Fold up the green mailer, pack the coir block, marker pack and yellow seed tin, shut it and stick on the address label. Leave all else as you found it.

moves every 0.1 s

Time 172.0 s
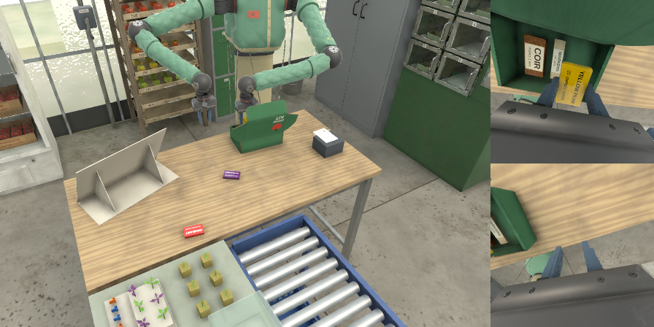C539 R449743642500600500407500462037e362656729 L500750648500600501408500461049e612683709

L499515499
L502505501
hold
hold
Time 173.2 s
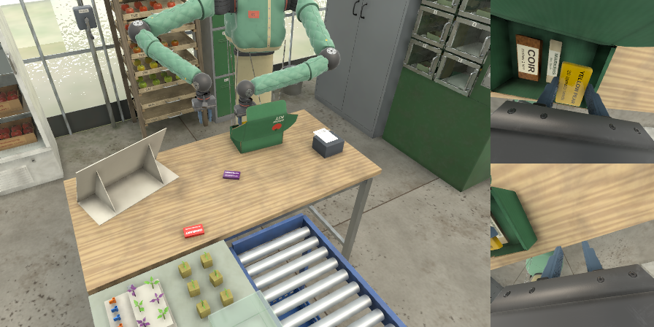C539 R449743642500600500407500462037e362656730 L500755648500600500408500462049e610685709

L501522501
L501535501
L501540501
L501535502
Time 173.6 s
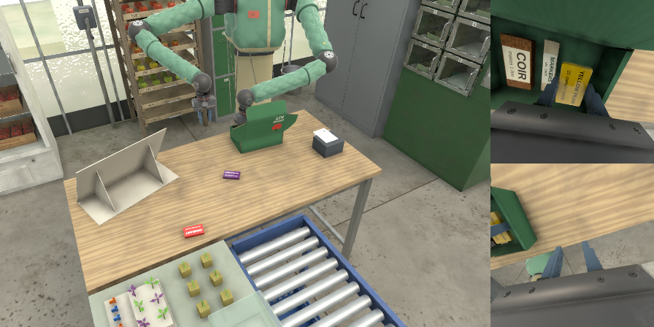C539 R449743642500600500407500462037e362656730 L500768647500600500408500462049e608691711

L501525501
L501518501
L501514501
L501508501
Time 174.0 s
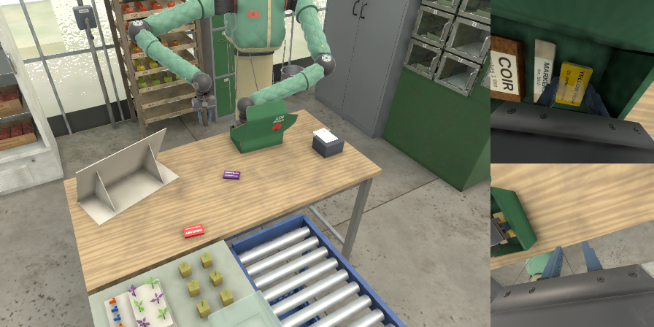C539 R449743642500600500407500462037e362656730 L500777647500600500408500462049e606695712

L501502501500500500510
L501498502500500500508
hold
hold
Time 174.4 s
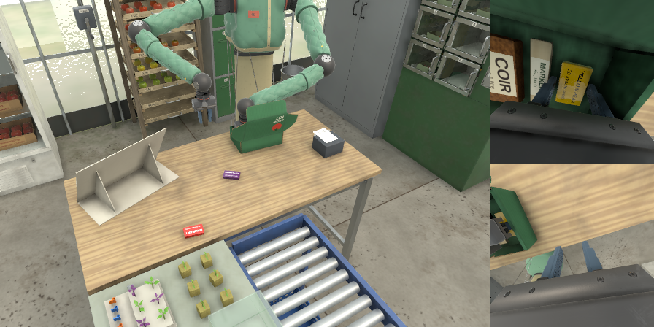C539 R449743642500600500407500462037e362656730 L500779648500600500408500462059e606696713

hold
hold
hold
hold
hold
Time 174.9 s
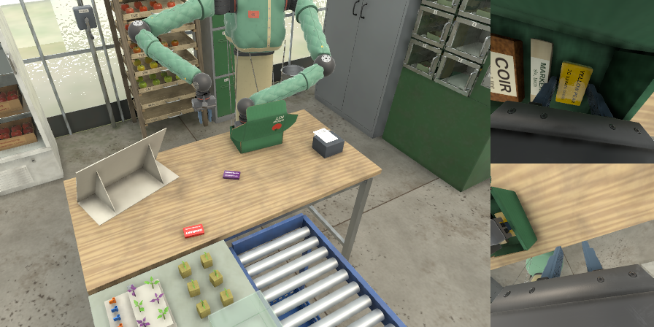C539 R449743642500600500407500462037e362656730 L500779648500600500408500462057e606696713

R503495493500493498503 L501486501
R506491484501485495508 L501470501
R512487476503476493500 L500452500
R518485472504470491506 L501442501
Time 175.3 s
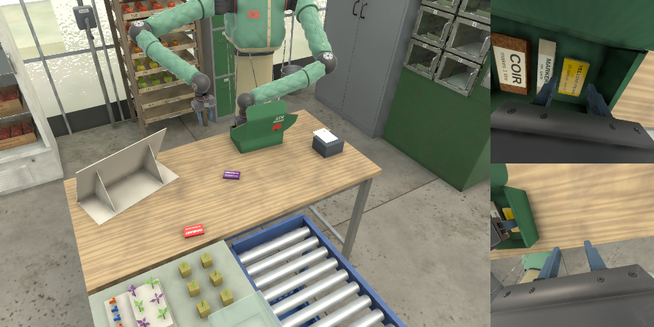C539 R451741636506600503417506445045e365657726 L500768648500600500408500462057e609691711

R524483470504467490500e532504470 L505437503501498501500e507479494
R527483472503466490505e536504468 L514441507502495501500
R531482474503466490500e540506467 L532456516504488501500
R533482477504466490506e544508467 L547472523505481502503
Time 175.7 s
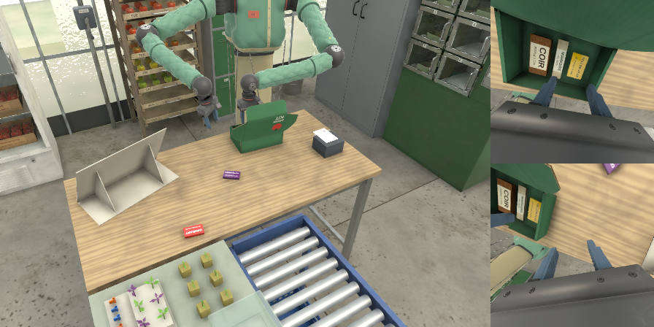C539 R462734624516598514454520414056e377657716 L506745650499600502411500454057e618682710

R536483477504465490500e552509463 L558484528507477503500
R535483477503466490505e555508464 L558487529507476503504
R534484478503467490500e558507466 L558489529507476503500
R532484479503468490503e561506468 L558489529507476502500
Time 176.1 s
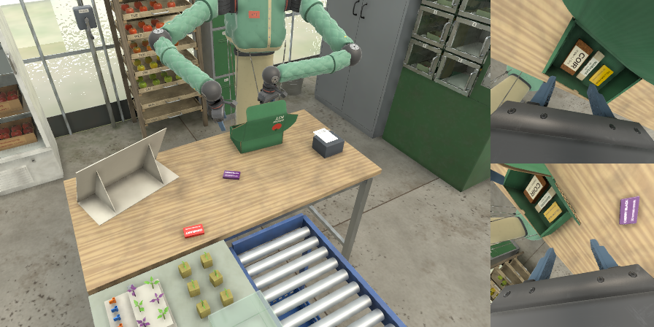C539 R476728613520593530505529405067e395659703 L530739662492599510432502427061e644684721

R525487484503475492500e555506474 L557490529507477502500
R518490489502482495500e546504480 L557489529507476503503
R510493495501490497500 L558488528507475503500
L558488525508475503500
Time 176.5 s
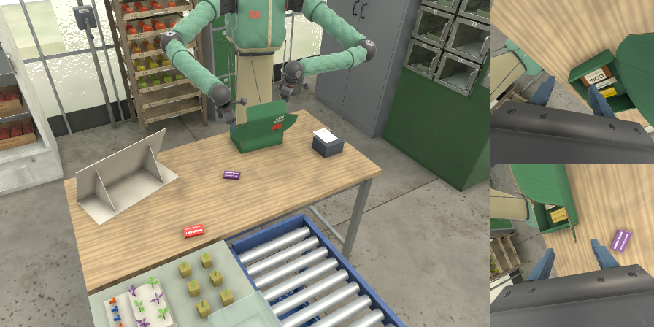C539 R485724608518590539534531411070e409659696 L554735673484598515460508409064e666684737

L552486510509471503500
L542485492510468504504
L524485467509468504500
L508486448508470503500
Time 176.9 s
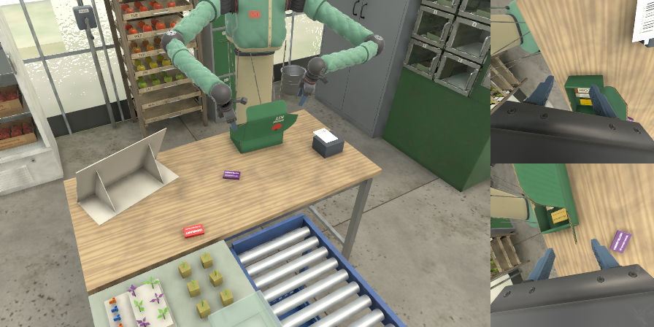C539 R485723608518591538534531411070e409659696 L572729670471594517503519402068e678683749

L494487441507474503500e471497469
L489488441507477502500e467497467
L490490454505483502500
L492492468502488501503
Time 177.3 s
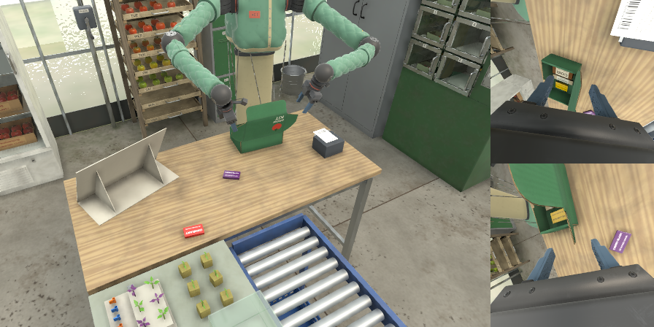C539 R485724607518590539534531411070e409659696 L569725647462591516533530411068e669682738

L496494484500493500500
hold
hold
hold
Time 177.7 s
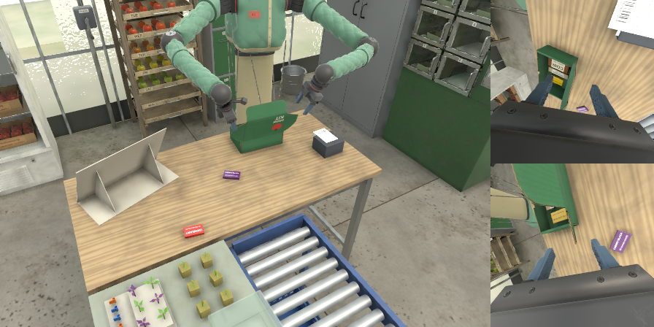C539 R485724608518591538534531411070e409659696 L568724642461591514539530413071e667681736

hold
hold
hold
hold
hold
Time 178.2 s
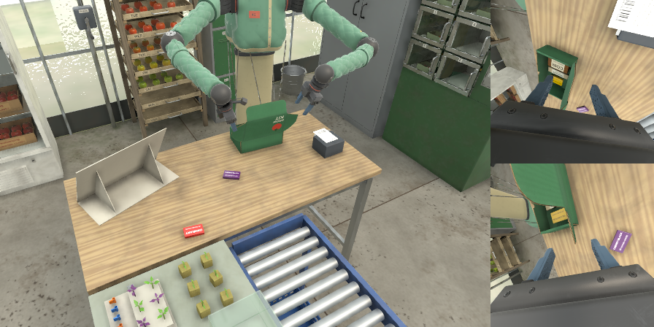C539 R484724608518591538534531411070e409659696 L568724642461591514539530413071e666681736

hold
R502507504499499500482 L497507502500501501481
R503515507500497500468 L493515503500501501467
R504522510 L490522504500501500500
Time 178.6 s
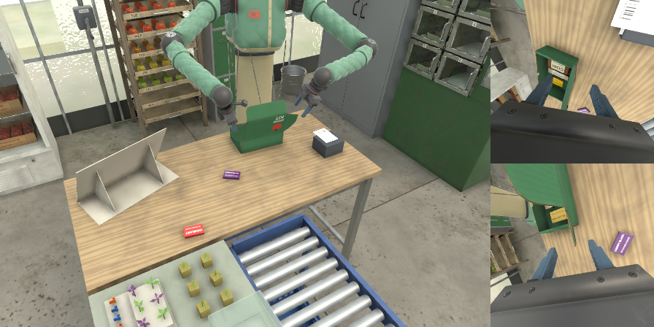C539 R485728609517591539536531412049e409660697 L566728643460591515537531412061e666683736

R506524511500499499470 L490523504500501500460
R505523511 L491522505500500500480
R504516510500500500470e512510497 L492517504499500500469
R502508507 L495509503
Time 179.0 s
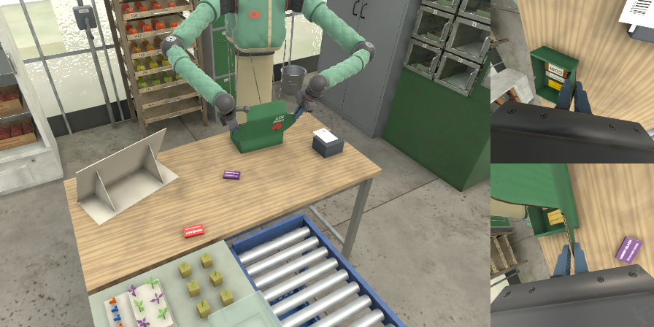C539 R487737613518590539537531412003e408665698 L562737644461591515537530412002e663687736

R501501503 L499502502500500500500
hold
R501499502499501500500 L500500502500499500500
R500498505498506501500 L498499505500494498500
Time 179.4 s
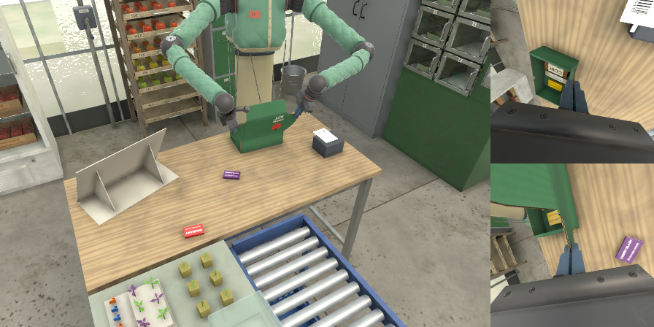C539 R487737613518591538535530411002e408665698 L562737644461591514538530413002e663688736

R498497509497513503500 L496498508499487496500
R497496515494522504500 L493496513499478493500
R497495519492529506500 L490496516499470491500
R498495523491535506500e468495517 L486496518498464489500
